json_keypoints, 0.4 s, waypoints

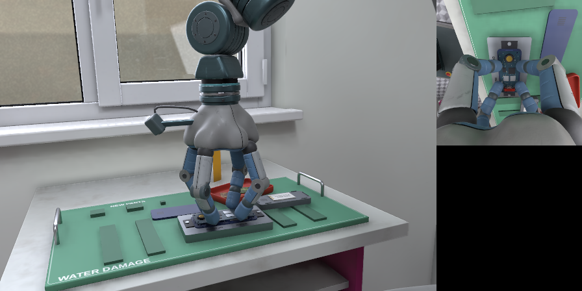R 403 223 44, 0 0 -100, 82 -57 0, 42, tips 0 -31 157, 30 0 157, 0 30 157, -30 0 157. Camera -116 274 246, 98 -9 -20, -10 -99 -3
{"arm": {"points": [403.7, 222.9, 163.9, 377.9, 241.1, 44.0, 428.8, 205.8, 43.7], "thumb": [0.0, -31.0, 157.4], "index": [30.1, 0.0, 157.3], "middle": [0.0, 29.9, 157.2], "ring": [-30.2, 0.0, 157.2]}}

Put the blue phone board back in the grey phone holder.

{"arm": {"points": [403.7, 222.7, 163.3, 374.6, 243.1, 43.5, 432.0, 203.5, 43.1], "thumb": [0.0, -34.2, 157.3], "index": [33.7, 0.0, 157.4], "middle": [0.0, 35.0, 157.3], "ring": [-34.0, 0.0, 157.3]}}
